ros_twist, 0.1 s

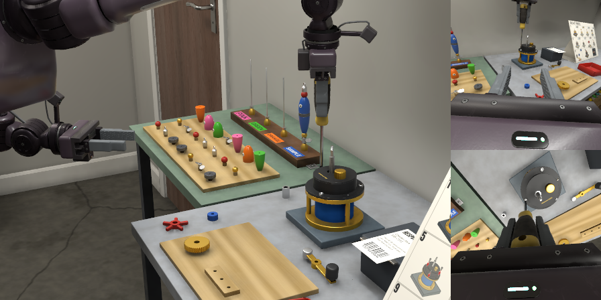R 516 -412 237, 0 0 -100, -79 -61 0, 33. L 297 -77 160, 50 -87 1, -87 -50 0, 49. Base. Camera -629 -1207 693, 69 63 -36, 67 -75 -4

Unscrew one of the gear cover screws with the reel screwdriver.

right_twist: {linear: {x: 0.002, y: 0.004, z: -0.002}, angular: {x: -0.03, y: 0.03, z: -2.16}}
right_gripper: {position: 0.000}
left_twist: {linear: {x: 0.000, y: 0.000, z: 0.000}, angular: {x: 0.00, y: 0.00, z: 0.00}}
left_gripper: {position: 0.049}
cmd_vel: {linear: {x: 0.000, y: 0.000}, angular: {z: 0.00}}
